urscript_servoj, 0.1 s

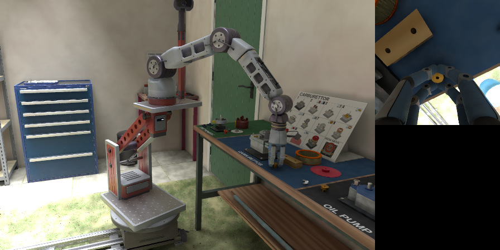R joints -10 67 72 0 41 59, 894 116 24, 0 0 -100, 65 -76 0, 0, tips 19 -6 147, 18 5 147, -18 6 147, -18 -5 147. Torso joints 520. Base. Camera 1515 -885 473, -75 62 -25, 63 77 1
servoj([-0.1705, 1.1670, 1.2494, -0.0010, 0.7235, 1.0343])
rq_move(255)
set_thumb([0.019, -0.006, 0.147])
set_index([0.018, 0.005, 0.147])
set_middle([-0.018, 0.006, 0.147])
set_ring([-0.018, -0.005, 0.147])
set_torso([0.520])
set_base([0.000, 0.000, 0.0000])

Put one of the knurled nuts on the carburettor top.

set_thumb([0.019, 0.016, 0.133])
set_index([0.018, -0.027, 0.125])
set_middle([-0.018, -0.027, 0.126])
set_ring([-0.018, 0.027, 0.126])
